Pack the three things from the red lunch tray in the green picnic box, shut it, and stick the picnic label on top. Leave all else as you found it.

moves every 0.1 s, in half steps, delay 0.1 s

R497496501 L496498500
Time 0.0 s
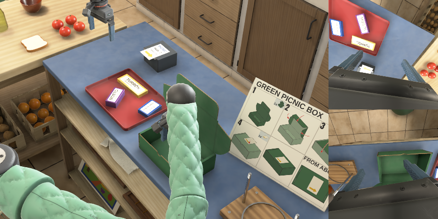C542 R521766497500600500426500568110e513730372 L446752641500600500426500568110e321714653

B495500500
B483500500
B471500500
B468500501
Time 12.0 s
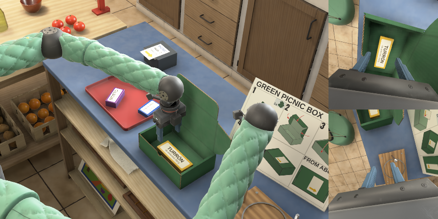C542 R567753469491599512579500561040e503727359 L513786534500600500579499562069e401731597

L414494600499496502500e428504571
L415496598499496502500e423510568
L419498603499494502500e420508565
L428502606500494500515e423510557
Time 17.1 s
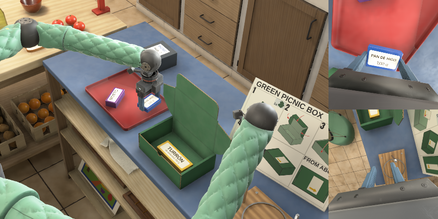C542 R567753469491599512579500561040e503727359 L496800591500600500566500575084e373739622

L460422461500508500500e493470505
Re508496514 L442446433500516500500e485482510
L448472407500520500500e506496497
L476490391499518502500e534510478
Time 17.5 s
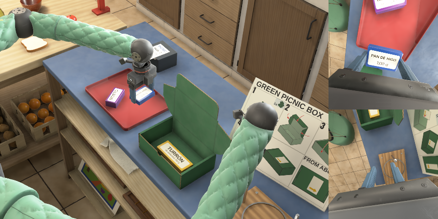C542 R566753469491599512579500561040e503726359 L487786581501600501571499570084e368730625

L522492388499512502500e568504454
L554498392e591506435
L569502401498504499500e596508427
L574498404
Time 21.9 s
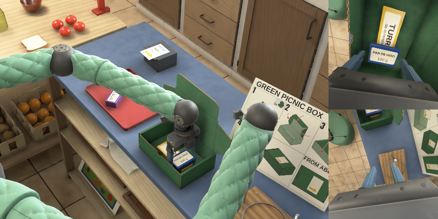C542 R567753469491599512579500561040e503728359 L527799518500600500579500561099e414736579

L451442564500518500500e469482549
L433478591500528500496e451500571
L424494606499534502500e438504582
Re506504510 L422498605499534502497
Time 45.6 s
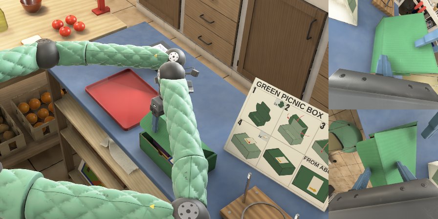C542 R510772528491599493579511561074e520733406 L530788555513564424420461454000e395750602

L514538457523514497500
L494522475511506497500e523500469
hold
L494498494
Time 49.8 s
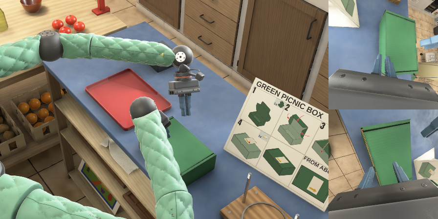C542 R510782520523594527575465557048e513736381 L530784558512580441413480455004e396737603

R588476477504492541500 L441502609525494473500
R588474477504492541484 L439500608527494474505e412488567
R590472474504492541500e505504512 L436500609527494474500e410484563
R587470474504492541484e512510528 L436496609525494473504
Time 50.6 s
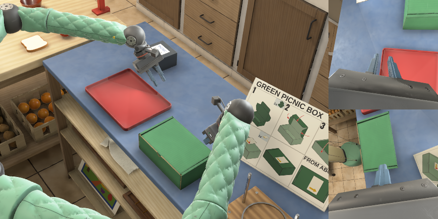C542 R548771510462587531575509565000e512735378 L505784604550583477421534449026e351730635

Re506504517 L436494606525492473500e414506528
R496496500e506502517 L435494608527492474505e416508525
Re507506520 L437494607527494474500e421512521
L437500612528494472505
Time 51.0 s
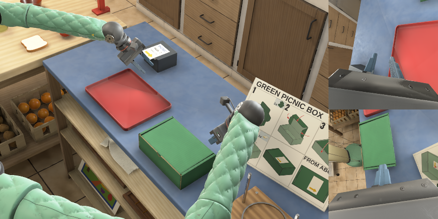C542 R549770509459586531574511566000e513734379 L493783627567574495432558454035e330729642

L446504608527492470500
L452516602526492471500
L473536582518494481500
L497552552
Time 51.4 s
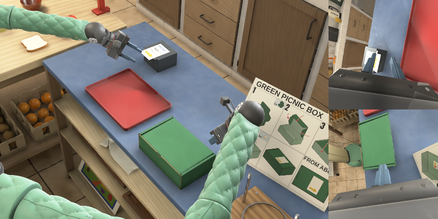C542 R550770509459586531574512566000e513735380 L481785651580558512449578465040e311735645

L508538526
L502512508
hold
hold
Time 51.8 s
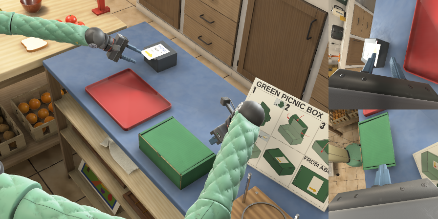C542 R550771509459586531574512566000e513735380 L482793658582555515452581466040e311741645

hold
L498498499
L510498506500500500497e530496497
L527496518e547490495
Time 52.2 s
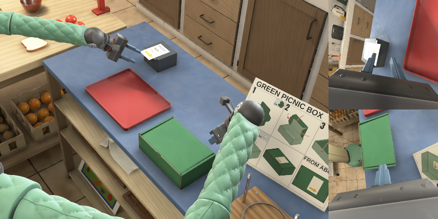C542 R550770509459586531574511566000e513735380 L481793658582555515452581466040e310741645

L539494528e562492492
L543496530500500500497e568494491
L531492525
L514494513
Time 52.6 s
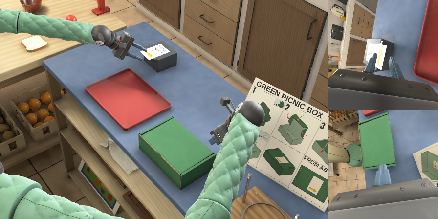C542 R550770509459586531574512566000e513735380 L489792663582555515452581466034e319738644

hold
hold
L497498498500500500466
hold
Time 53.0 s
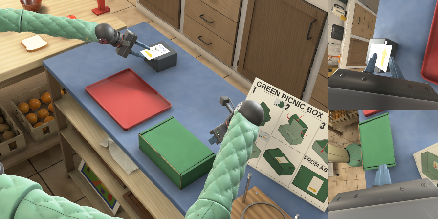C542 R550770509459586531574511566000e513735380 L491792665582555515452581466034e321738643

hold
hold
hold
hold
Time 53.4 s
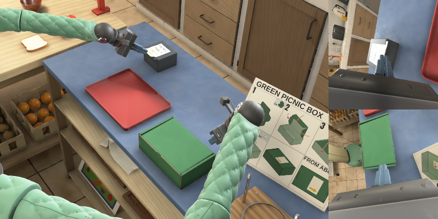C542 R550770509459586531574512566000e513735380 L491791665582555516452581467000e321737643

hold
L503494502
L505476503
L507464504
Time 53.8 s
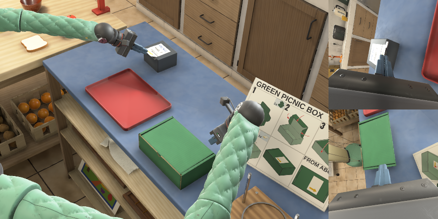C542 R550770509459586531574512566000e513735380 L491790665582554516452582467000e321737643

L509454505
L505444503
L504436505
L506428506
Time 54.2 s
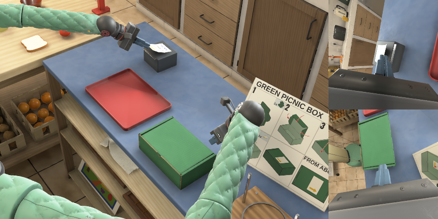C542 R550770509459586531574512566000e513735380 L494782666582555515452581466000e323733643

Re506506517 L508426502e526472495
L510434476e526472495
L510442443e526474495
L512468412
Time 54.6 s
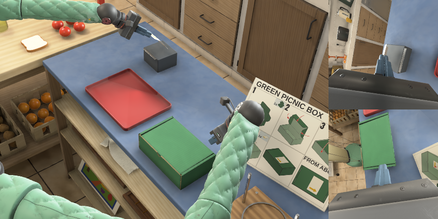C542 R550770509459586531574512566000e513735380 L496767665582555515452581466000e324726643

L514488392500498500500
L519494384
L520498382
L519500381500498500500e551514488
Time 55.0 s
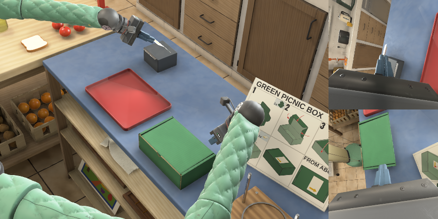C542 R550770509459586531574512566000e513735380 L500763644582555516452581466000e327723642

L519498381e552510486
L518496383e558510483
Re506504517 L518498383e562516481
L519494381e565516480
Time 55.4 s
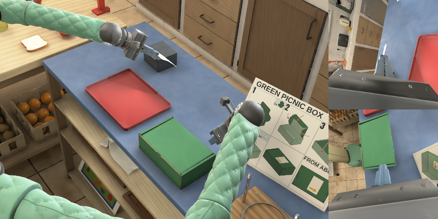C542 R550771509459586531574512566000e513736380 L504764619582555517452581466000e336725640

Re506498517 L519496381500498500500e570512476
L517502385e574516472
Re506520517 L519500384e575516470
L520492382e575510467
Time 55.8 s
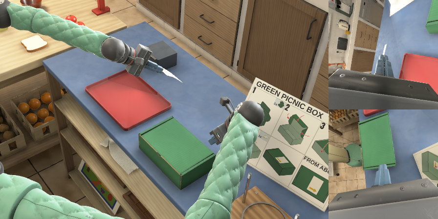C542 R549771509459586531574512566000e513735380 L508764594581556518452581465000e348727636

Re506500517 L518496383500498500500e580510459
L518502383e583514458
L519500381e586514453
L517504392e578514453
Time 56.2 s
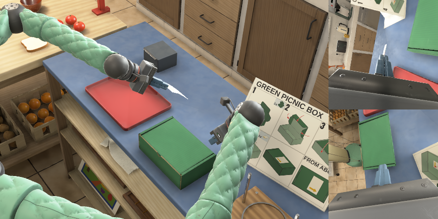C542 R550770509459586531574512566000e513735380 L513764569581556518453581465000e363728629

L516506401e574512453
L517506408e570514451
L517506408e570516448
Re504508514 L516508410e568518447
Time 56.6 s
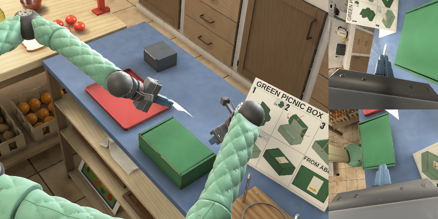C542 R550770509459586531574512566000e513735380 L517765547581556518453581465000e377729620

L517508412e564518447
L516510410e568514440
Re505502512 L513510418501498498500
L508500447
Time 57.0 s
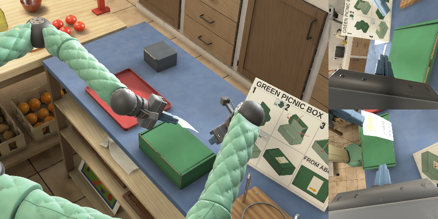C542 R550770509459586531574512566000e513736380 L521768528581556518453581465000e390731609

L501496482
hold
hold
hold
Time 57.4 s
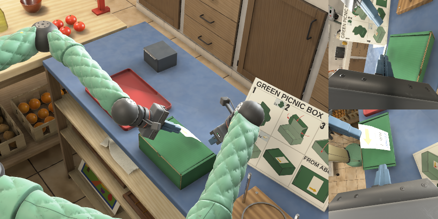C542 R550770509459586531574512566000e513735380 L523769521581555519453581465000e394731605

hold
L497494498
hold
hold
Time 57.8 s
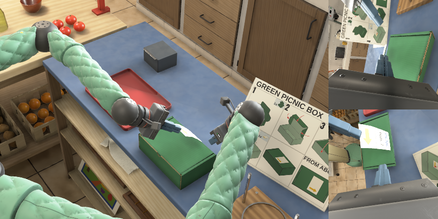C542 R550770509459586531574512566000e513735380 L523769521581555519453581465000e394731605

hold
L496510500
L496522500
L496526500
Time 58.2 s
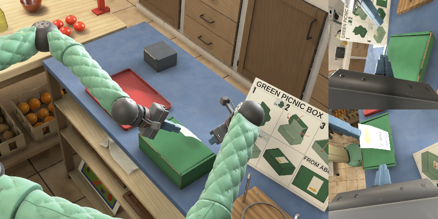C542 R550770509459586531574512566000e513735380 L523769521581555519453581465000e394731605

R493500505 L495522497
R470516531 L490520494
R447536559 L483516490
R435546576 L479520488
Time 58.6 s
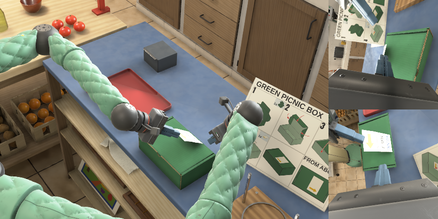C542 R548772511459586531574512566000e513735381 L522775520581555519454581465000e394735605

R439548573 L480524486
R444558564 L482528487
R454564552500502500500e510526546 L484530488
R472550528e507518532 L487530490
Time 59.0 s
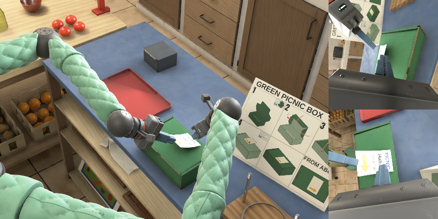C542 R535784527459586531574512566000e516740390 L519781518581555519454581465000e394739605

R487532511 L489528491
R496512500 L490524494
L491518495
R497500501
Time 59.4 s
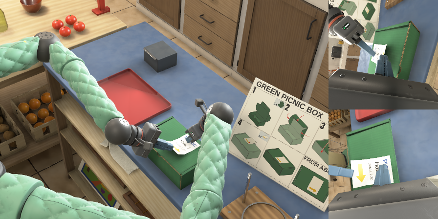C542 R532792530459586531575512566000e516742392 L517787516581555519454581465000e394743604

L496502500499500502500
hold
hold
L496490500500500500516
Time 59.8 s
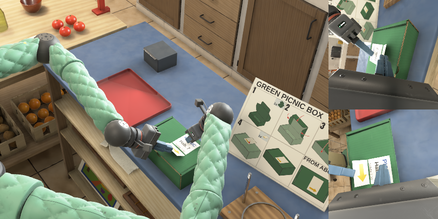C542 R532792530459586531575512566000e516742392 L517789516581555519453581465000e394744604

L496484500
L496484500
L493492496
L477496484
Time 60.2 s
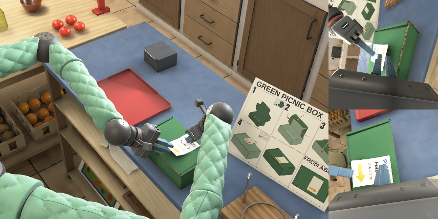C542 R532792530459586531575512566000e517742392 L516787516581555519453581465016e394743604

L460500470500500500494
L455512462
L459528462500500500484
L473544470
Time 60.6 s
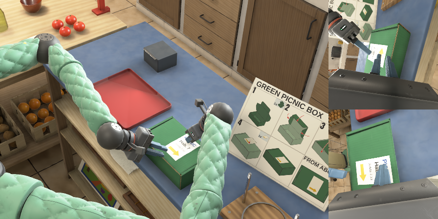C542 R532792530459586531575512566000e517742392 L510788511581555519453581465010e394745604

R494500499 L485552478
R478500487 L501538494
R459500471 L511522509
R448502463 L508506510
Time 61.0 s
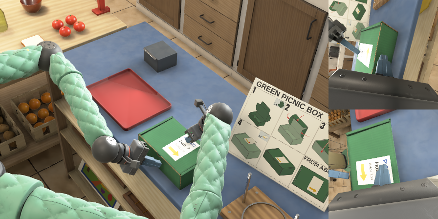C542 R531792530459586531575512565000e516742391 L507798506581555519453581465000e395752601

R447502460
R448502463
R450500464
R450500464
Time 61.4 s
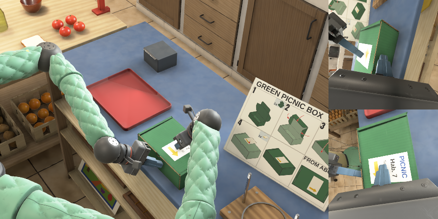C542 R521792522460586532575511565000e513741382 L508799507581555519453581465000e395752601

R453498466
R472484484
R495468509
R529472545e522502557
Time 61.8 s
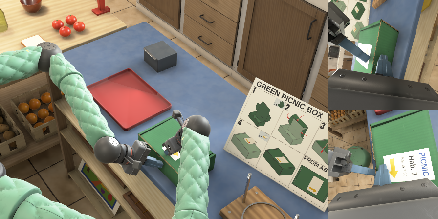C542 R512791516460586531575511565000e510740375 L508799507581555519453581465000e395752601

R553488572e531508585 Le505498496
R563496586
R560500579
R543510553
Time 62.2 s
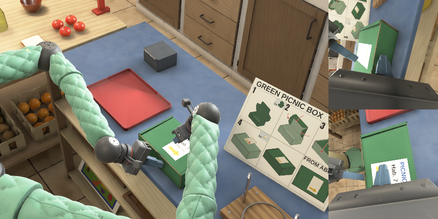C542 R522788529459586531574512566000e516741389 L509799508581555519453581465000e395752601

R519520523
R488516488
R462504471
R449502461
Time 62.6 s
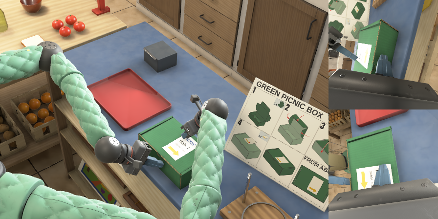C542 R528792535459586531575512566000e517743395 L509799508581555519453581465000e395751601

R446502462
R446502462
R446502462e490492466
R446500462
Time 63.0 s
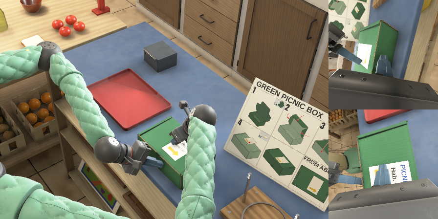C542 R517792527460586532575511565000e515742386 L508799507581555519453581465000e395751601

R452498463
R479484476
R511468490
R558472508
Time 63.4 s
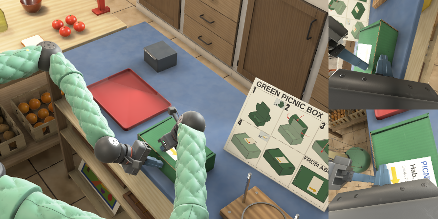C542 R509791520460586531575511565000e512740378 L508799508581555519453581465000e395751601

R593488520
R609496527
R603498526
R568512519
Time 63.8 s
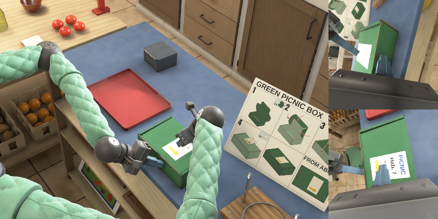C542 R527788523459586531575512566000e514741385 L509799508581555519453581465000e395751601

R529524510
R487518490e500502500
R462504471
R446502462
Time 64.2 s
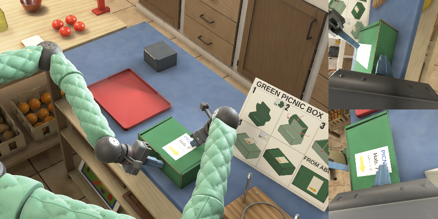C542 R535792525459586531575512566000e515742388 L509799508581555519453581465000e395751601

R444502460
R446502462
R446502462
R446500462
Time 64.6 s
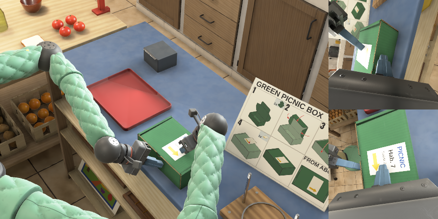C542 R525792517460586532575511565000e512740378 L508799508581555519453581465000e395751601

R450500464
R466500475
hold
hold
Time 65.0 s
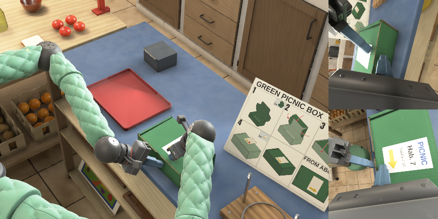C542 R516792510460586532575511565000e509739370 L508799508581555519453581465000e395752601

hold
R505460491500500500510 L486466501498500499510
R515424479500500500529 L474436505500500500520
R528414461 L467428525500500500500
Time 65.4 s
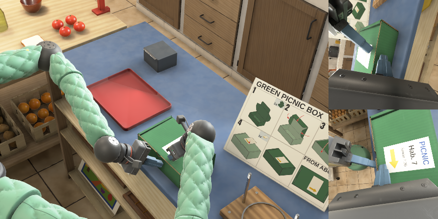C542 R516790509459586531575512565002e508739370 L508797508581555519453581464002e395751602

R536428447500498500527 L468434544500500500515
R545436438 L469440556
R543442442 L470440559500500500515e456462544
R527462465 L471444557e455464541
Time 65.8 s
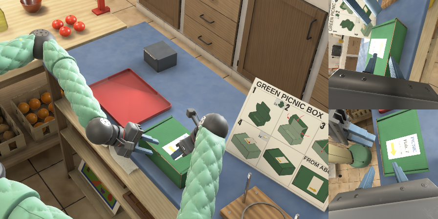C542 R524774499459586531574511566050e505734363 L501783516581555519453581464035e387742611

L472444556e457464538
L482464536
hold
hold
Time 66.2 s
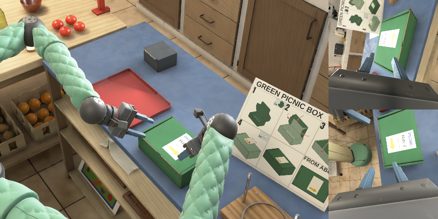C542 R528770494459586531574512566050e504733360 L496773527581555519453581464050e378735619

hold
L496498500
R496496500
L495498501
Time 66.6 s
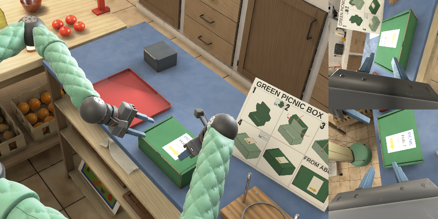C542 R528770494459586531574512566050e504733360 L497773527581555519453581464050e379734618

R496496500 L494498503
hold
hold
hold
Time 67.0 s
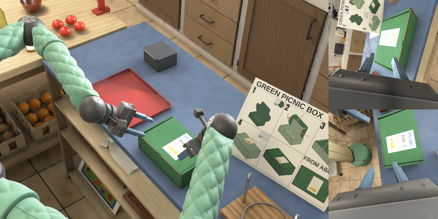C542 R528770494459586531574512566050e503733360 L496773527581555519453581464050e378734619

hold
hold
R496496500
hold
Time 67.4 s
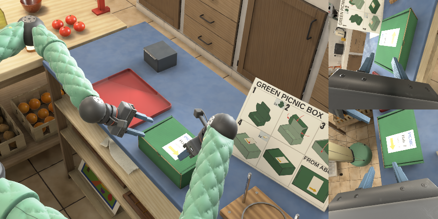C542 R528770494459586531574512566050e503733360 L496773527581555519453581464050e378734619

hold
hold
hold
hold
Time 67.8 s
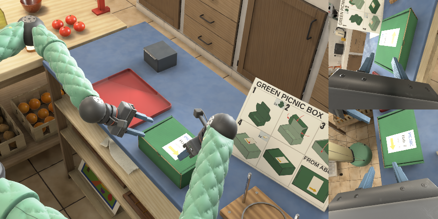C542 R528770494459586531574512566050e503733360 L496773527581555519453581464050e378734619

done
